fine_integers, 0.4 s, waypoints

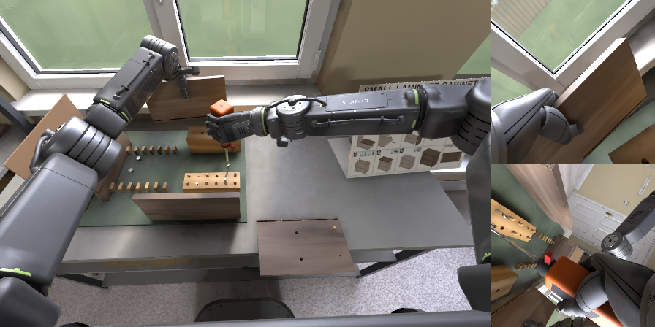R 533 56 985, 76 56 -33, -62 78 -9, 25, tips 13 11 105, 17 55 106, 4 43 100, -11 41 96, -23 48 90. L 748 177 932, 0 0 -100, -100 -4 0, 9, tips 14 -30 104, 18 -52 106, 2 -52 105, -10 -53 102, -24 -54 92. Base. Head -2 52. Camera 131 -2 1343, 61 -2 -79, -4 -100 0
53279,5558,98530,-6896,17966,3591,2538,1334,1125,10541,1701,5534,10635,407,4313,9980,-1055,4114,9621,-2330,4843,8977,74771,17726,93170,-22677,21713,5,888,1425,-3039,10373,1801,-5219,10585,216,-5155,10529,-1013,-5323,10204,-2450,-5363,9205,0,0,0,-351,9072

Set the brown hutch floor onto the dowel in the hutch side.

53227,5540,98596,-6910,17982,3575,1030,995,3430,10337,1683,3952,10199,409,3202,9261,-825,3312,9149,-2076,4106,8702,74710,17680,96638,-22676,21728,36,0,2108,-7565,6785,1576,-2150,8870,412,-3617,9781,-1025,-5364,10163,-2431,-5402,9205,1,-6,0,-375,9065
